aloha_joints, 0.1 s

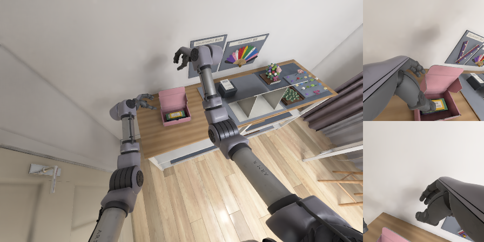R joints 59 1 64 25 -66 5, 793 -188 1205, 29 44 -85, 94 2 34, 28, tips 15 25 125, 22 68 125, 5 68 126, -11 40 66, -27 38 60. L joints 47 -12 54 32 -58 21, 726 0 1026, -3 -79 -61, -100 -3 8, 76, tips 15 -1 125, 25 -92 125, 5 -92 125, -11 -40 66, -27 -38 60. Torso joints 697. Base. Camera 222 -21 1633, 46 -15 -87, -32 -95 0
[0.819, -0.201, 0.937, 0.551, -1.011, 0.366, 0.79, 0.015, -0.001, 0.125, 0.025, -0.092, 0.125, 0.005, -0.092, 0.125, -0.011, -0.040, 0.066, -0.027, -0.038, 0.060, 1.030, 0.019, 1.116, 0.435, -1.146, 0.087, 0.29, 0.015, 0.025, 0.125, 0.022, 0.068, 0.125, 0.005, 0.068, 0.126, -0.011, 0.040, 0.066, -0.027, 0.038, 0.060, 0.697, 0.000, 0.000, 0.000]

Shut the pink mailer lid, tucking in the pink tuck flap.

[0.819, -0.203, 0.951, 0.545, -1.021, 0.375, 0.79, 0.015, -0.001, 0.125, 0.025, -0.092, 0.125, 0.005, -0.092, 0.125, -0.011, -0.040, 0.066, -0.027, -0.038, 0.060, 1.036, 0.019, 1.117, 0.432, -1.153, 0.091, 0.29, 0.015, 0.025, 0.124, 0.022, 0.068, 0.125, 0.005, 0.069, 0.126, -0.011, 0.040, 0.066, -0.027, 0.038, 0.060, 0.672, 0.000, 0.000, 0.000]
